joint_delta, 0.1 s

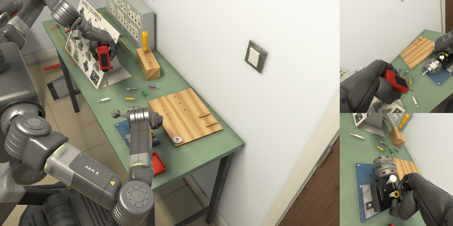R joints 61 56 -72 121 58 -56 21, 417 -139 67, 0 0 -100, 70 71 0, 16, tips 17 25 106, 17 69 107, 6 44 74, -10 40 66, -22 39 59. L joints 112 46 -82 135 78 -89 79, 364 113 286, 0 0 -100, -98 17 0, 35, tips 6 -20 123, 21 -69 125, 5 -71 126, -13 -71 122, -27 -67 109. Torso joints 283. Base. Camera 77 -841 992, 37 59 -72, 86 -51 3

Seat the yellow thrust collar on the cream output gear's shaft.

R500500500500500500500497t501504500i500496500m500500500r500500500l500500500 L501500501499502499499485t508461486i499521493m501512496r501505499l500500500 B500500500
